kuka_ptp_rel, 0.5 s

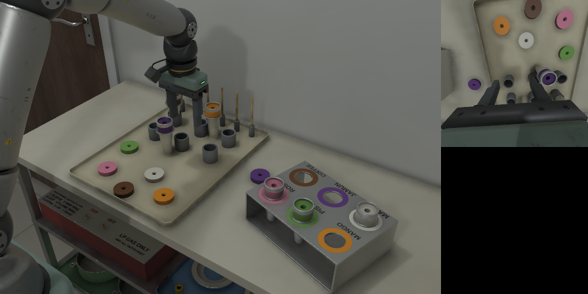R joints 0 27 1 96 -1 58 1, 569 6 155, 0 0 -100, 0 100 0, 62. Torso joints 507. Base. Camera -154 -628 735, 66 49 -57, 58 -81 -2

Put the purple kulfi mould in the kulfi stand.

PTP_REL {A1 -7.47, A2 4.59, A3 1.21, A4 -4.27, A5 -0.84, A6 -0.32, A7 8.92}
